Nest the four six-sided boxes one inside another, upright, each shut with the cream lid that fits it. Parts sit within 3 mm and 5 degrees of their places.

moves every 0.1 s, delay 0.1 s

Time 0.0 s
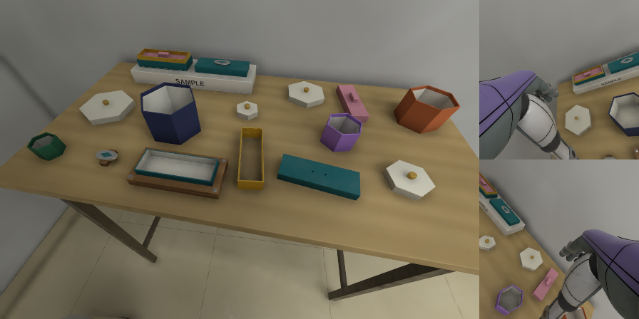C551 R562515330500600500484500599096t515488623i521606624m504606625r487607622e613511269 L429506325500600500516500401096t515512623i521394624m504394625r487393622e391499255

hold
R500501500 L500501500
Re501498498 Le499498499
Re502495497 Le498496498
Re503493495 Le497494497
Re504492494 Le496493496
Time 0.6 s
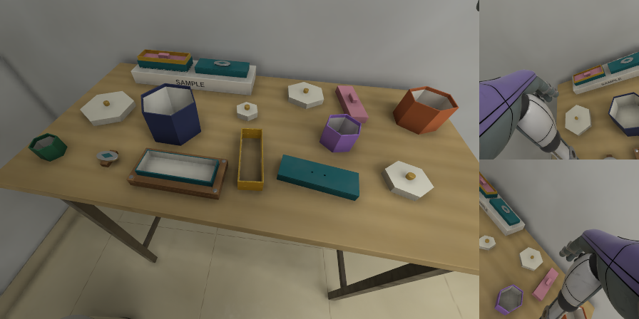C551 R562516330500600500484500599096t515488623i521606624m504606625r487607622e614512268 L429508326500600500516500401096t515512623i521394624m504394625r487393622e391500254

Re504490493 Le496491496
Re504488492 Le496490495
R500502500e504488492 L500502500e496490495
R500501500e504488493 L500502500e496490495
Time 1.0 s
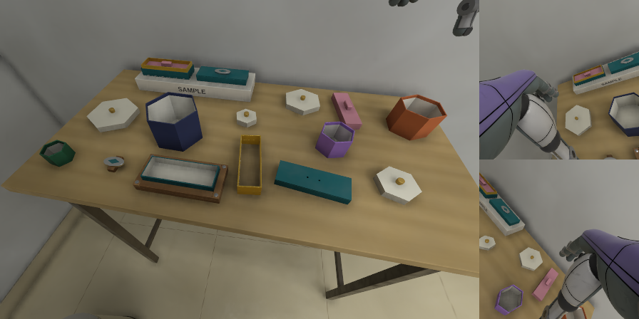C551 R561523332500600500484500599096t515488623i521606624m504606625r487607622e615514267 L429515327500600500517500401096t515512623i521394624m504394625r487393622e389503254

Re504486492 Le496488494
R500500500e504486492 L500500500e497488495
Re503488494 L500500500e498490496
Re502490495 Le498491496
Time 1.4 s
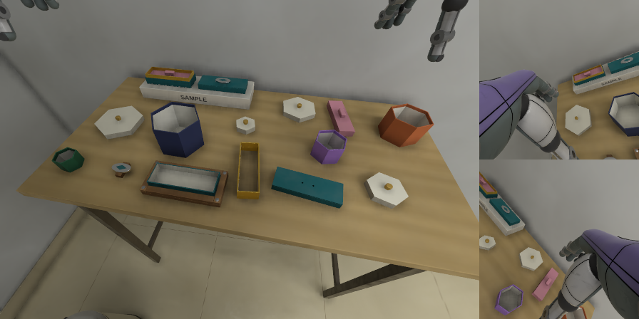C551 R561532334500600500484500599096t515488623i521606624m504606625r487607622e616517266 L429523329500600500517500401096t515512623i521394624m504394625r487393622e387507254

R500499500 L500499500
Re501495498 Le499496498
L500500500
hold
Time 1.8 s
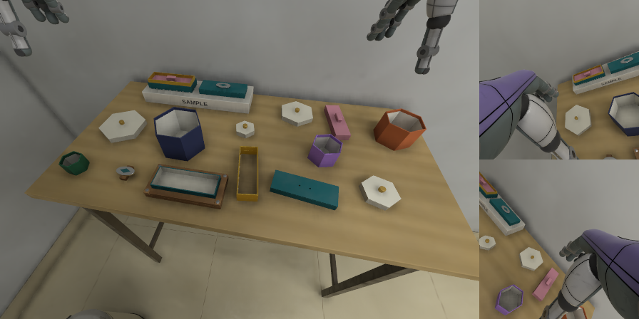C551 R561536335500600500484500599096t515488623i521606624m504606625r487607622e617519266 L428528330500600500516500401096t515512623i521394624m504394625r487393622e386509254

hold
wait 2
Rm500497500
Ri498500500m500480498r500487501
R500500500i496500500m501453483r500460494
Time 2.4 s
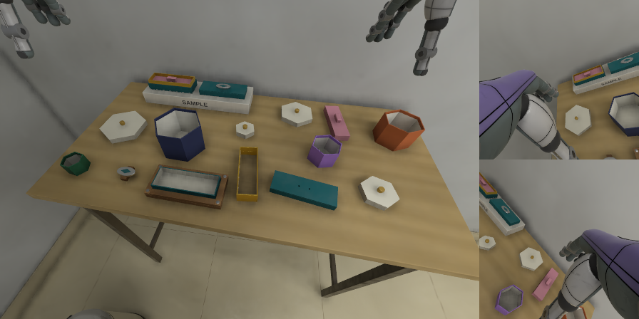C551 R561536335500600500484500599096t515488623i521606624m504606625r487607622e617519266 L428528330500600500516500401096t515512623i521394624m504394625r487393622e386509254

Ri495500500m502444459r502439468
Rm502461454r503449451
Ri498500500m501485467r503476453
hold
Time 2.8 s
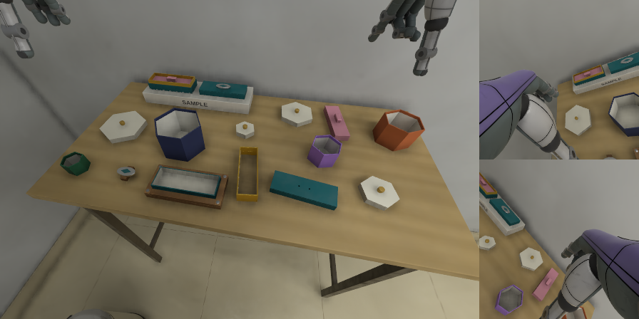C551 R561536335500600500484500599073t515488623i516605624m506546588r489545592e617519266 L428528330500600500516500401096t515512623i521394624m504394625r487393622e386509254

hold
hold
Rr500500499 Lm500503500
Li498500500m500520498r500513502
Li496500500m500547483r500546492
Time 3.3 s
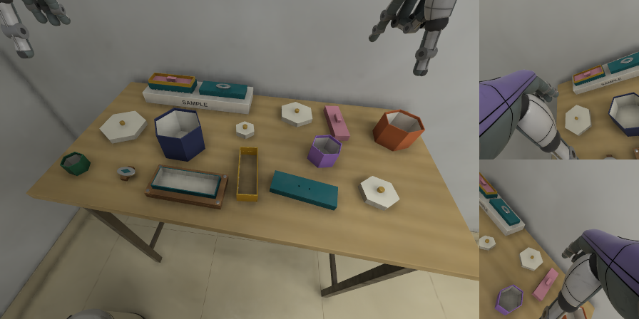C551 R561536335500600500484500599072t515488623i516605624m506544575r490540567e617519266 L428528330500600500516500401096t515512623i521394624m504394625r487393622e386509254

Li495500500m502556459r502561468
Lm502539454r503549450
Li498500500m502515467r503522458
hold
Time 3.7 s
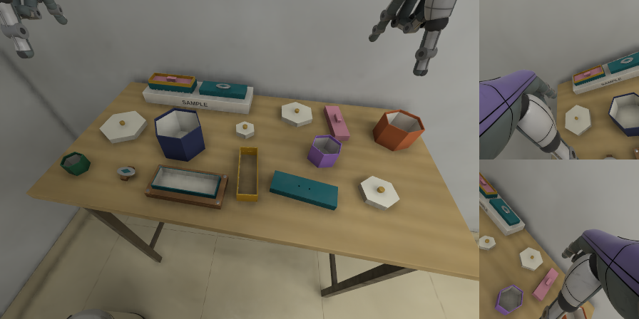C551 R561536335500600500484500599072t515488623i516605624m506544575r490540566e617519266 L428528330500600500516500401072t515512623i516395624m506454588r489456592e386509254

Lr500502492
Rt500501500i500499500 Lt500499500i500501500r500499494
R506503502500503500500t500506502i500494502 L494502501t500494501i500507501
R514507506500506500500t500512501i500489501 L485505503t500488501i500511501
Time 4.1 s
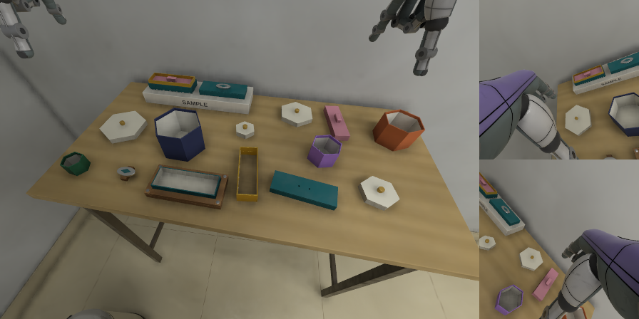C551 R561536335500600500484500599071t515488623i516605624m506544575r490540566e617519266 L428528330500600500516500401071t515512623i515395624m506456575r490461569e386509254

R521512509500511500500t500515501i500485501 L476507505t500485501i500514501
R526515511500515500500i500488500 L471509507t500487500i500514500
R528516512500518500500t500510500i500490500 L472509506t500488500i500513500
R528515512500519500500t500511500i500490500 L477507505t500486500i500513500
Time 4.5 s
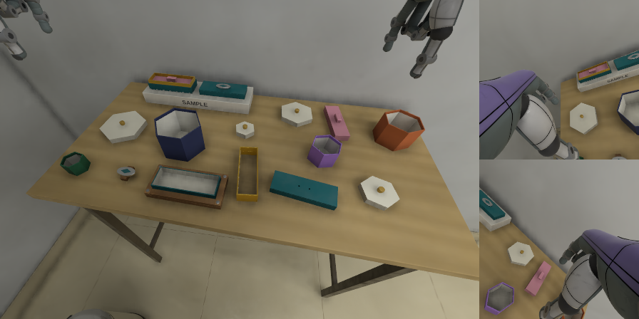C551 R569541338500600500498500600049t515503625i516589625m506544575r490540566e618521263 L420531332500600500516500401048t515497624i516411625m506456574r490460566e384512251

R526514511500519500500t500507500i500494500m500500499r500500499 L486503503t500486500i500513500
R525514510500519500500t500499500i499500500m501500500r499500500 Lt500489500i500512500
R523513510500518499500t500501500i500498500 Lt500491500i500512500
R523512510500518499500t500507499i500491499m500500499 Lt500492500i500511500
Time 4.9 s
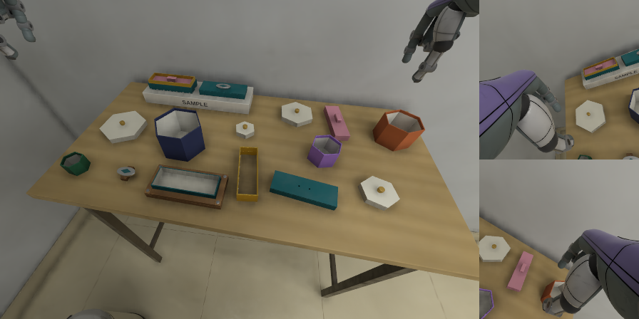C551 R580547343499600500525500597036t515511625i515581626m506544574r490540566e619522263 L413533334500600500516500401024t515481624i516427625m506456574r490460566e382514249

R522512510500518499500t500499500i500500499m499500500 Lt500491500i500511500
R522513509501519500500t500502500i500501500r501500500 Lt500490500i500505500
R521514508501518500500m500500501 Lt500490500i500505500
R520514509500518500500 L500500500t500496499i501506499m500500499
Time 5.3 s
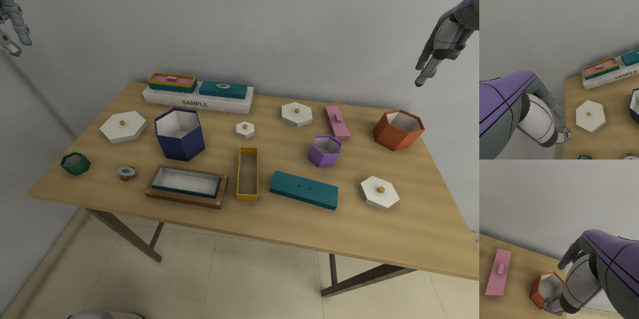C551 R589552347500600500550500586034t515512625i515579625m506544574r490540566e618523265 L413533334500600500516500401008t515471624i516440626m506456574r490460566e382514249

R520515509500518500500 Lt500501500i500501500m500500499
R519516509500519499500 Lt500499499i500502499m500501500
R519519508500519499500e496500510 Lt501488496i502510496m500500499r500500498
R518520508500518500500e495500509 Lt500498500i500500501m500500501r499500500
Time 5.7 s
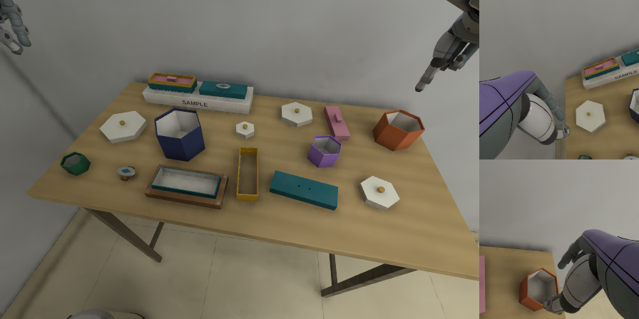C551 R598559351500600500572500570032t515514625i515580625m506544575r490540566e616524268 L413533334500600500516500401002t515467624i516443625m506456574r490460566e382514249

R517523507500518500500e495502509 L500500500t500497499i500502499m500499500r499500500
R515526506500518500500 Lt499506502i499495502m500500499r500500499
R513530506500518499500 Lt500501501i500501500m499500500r501500500
R511532505500518499500 Lt501492498i502508497m500500498r501500499
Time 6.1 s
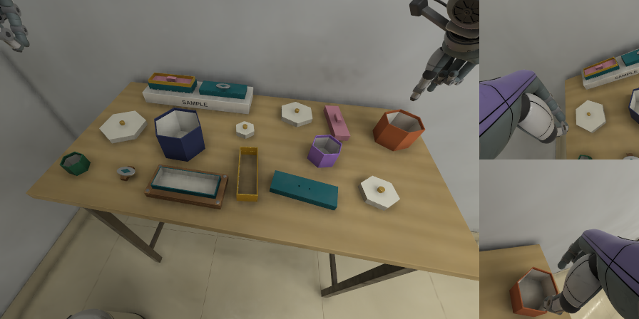C551 R605568354499600500588501548032t515514625i515580625m506544575r490540566e614525272 L413533334500600500516500401000t515462623i517446624m506456574r489460565e382514249

R507530503500515500500 Lt500499500i500498500m500500501r500500501
R503524501501510500500
R501515500501505500500 Lt499503501
R500506500500502500500
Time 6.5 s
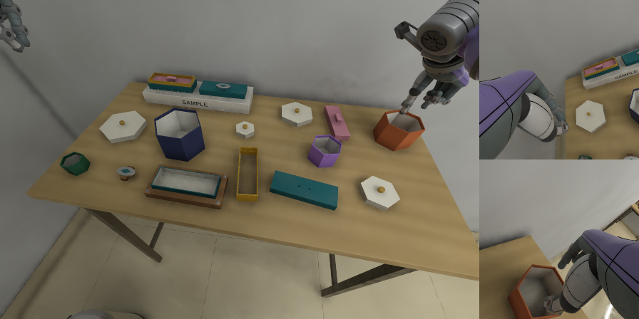C551 R608581355500600500596500528032t515514625i515580625m506544575r490540566e611528277 L413533334500600500516500401000t515462624i517445625m506456574r490460565e382514249

hold
hold
R500508500
R500516500
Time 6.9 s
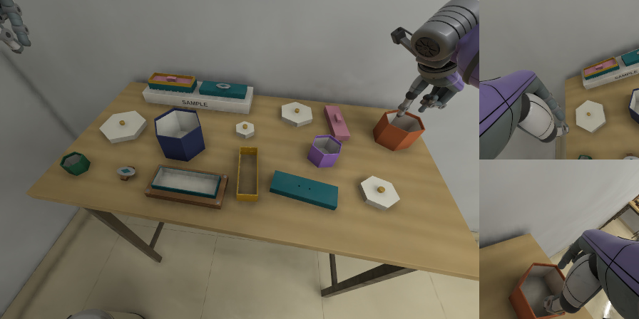C551 R608582355500600500596500527032t515514625i515580625m506544575r490540566e611528277 L413533334500600500516500401000t515464624i516443625m506456574r490460566e383514249

R500519499
R500516500
R500510500
hold
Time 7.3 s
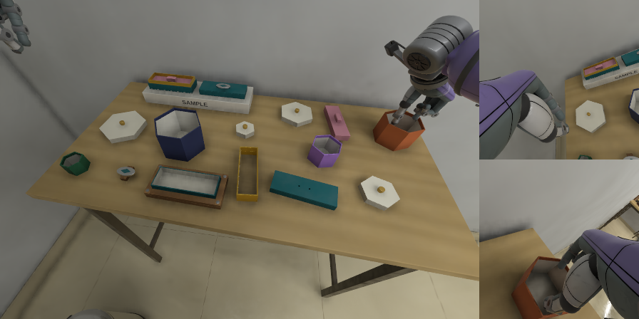C551 R608589355500600500596500527032t515514625i515580625m506544575r490540566e610530278 L413533334500600500516500401000t515464624i516443625m506456574r490460566e382514249

hold
hold
Rt500494500i500505500
Rt500489500i500511500
Rt500484500i500515500
